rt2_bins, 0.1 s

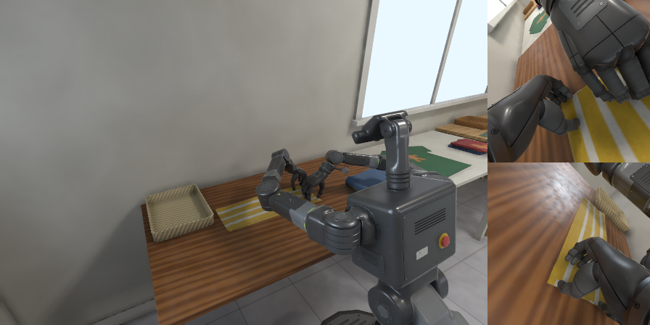R 493 -46 17, 1 7 -100, 3 100 7, 42, tips 15 18 124, 21 75 125, 4 75 125, -13 76 122, -27 78 109. L 613 -46 16, 0 -2 -100, 3 100 -2, 43, tips 14 -18 125, 21 -76 126, 4 -75 125, -12 -76 122, -27 -78 109. Base. Camera -310 699 701, 83 -38 -41, -44 -90 -5

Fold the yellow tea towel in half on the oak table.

0 128 128 128 128 128 128 143 128 128 128 128 128 128 128 128 128 128 128 128 128 128 128 128 128 128 128 128 128 144 128 128 128 128 128 128 128 128 128 128 128 128 128 128 128 128 128 128
